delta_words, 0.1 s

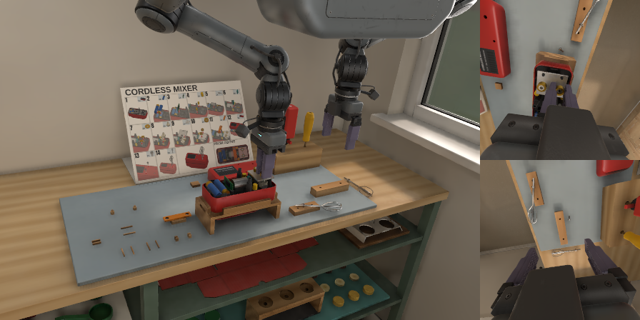R 321 442 1088, 0 100 0, -46 0 89, 94. L 101 492 945, 0 100 0, 46 0 -89, 17. Base. Camera 642, 3 44 90, 100 -7 0

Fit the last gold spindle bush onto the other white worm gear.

R right 0 tipaway 0 L down 2 tipaway 0 open 10 B500500500
